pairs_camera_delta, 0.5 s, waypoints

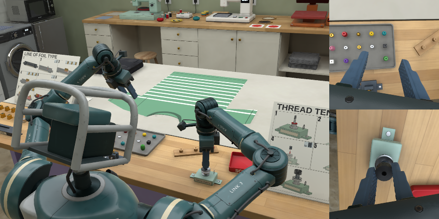R 144 183 1193, 4 90 43, 7 -43 90, 24. L -138 -61 1324, 37 62 69, 75 25 -62, 50. Base. Camera 764, -6 -90 -43

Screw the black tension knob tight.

R: position x=+0 y=+1 z=+1 rotation rx=+2.1 ry=+58.4 rz=+27.6 grip=-24 | L: position x=+0 y=+0 z=+0
